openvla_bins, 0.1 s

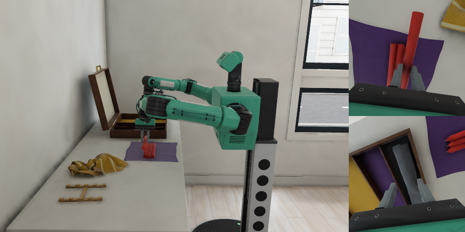R -175 -29 2111, -3 97 25, -16 24 -96, 48. L -168 136 1778, -4 97 25, -100 -3 -3, 20. Base. Camera 686, 2 -97 -25

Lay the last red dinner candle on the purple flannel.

128 128 128 128 128 128 112 130 129 144 128 128 128 39 128 128 128
